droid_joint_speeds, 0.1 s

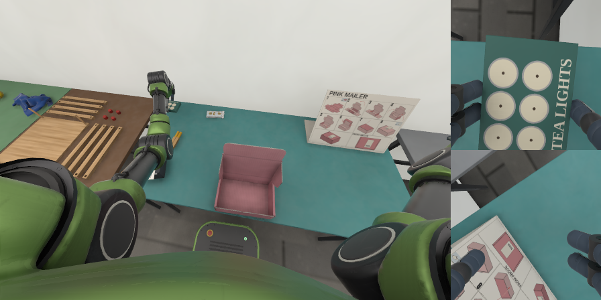R joints 51 71 47 12 -80 160, 575 -800 1109, -3 -3 -100, -87 50 1, 76, tips 0 -47 146, 12 45 146, -12 46 147. L joints 16 47 60 4 -65 153, 772 445 916, 2 24 -97, 100 -9 0, 75, tips 0 47 146, 12 -45 147, -12 -45 147. Torso joints 558. Base. Camera 104 3 1549, 52 8 -85, 14 -99 0

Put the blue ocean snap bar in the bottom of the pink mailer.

[0.01, 0.01, -0.04, 0.01, 0.02, -0.01, 0.40, 0.000, 0.000, 0.000, 0.000, 0.000, 0.000, 0.000, 0.000, 0.000, -0.01, 0.00, 0.01, -0.01, -0.01, 0.01, 0.52, 0.000, 0.000, 0.000, 0.000, 0.000, 0.000, 0.000, 0.000, 0.000, 0.000, 0.019, 0.228, 0.20]
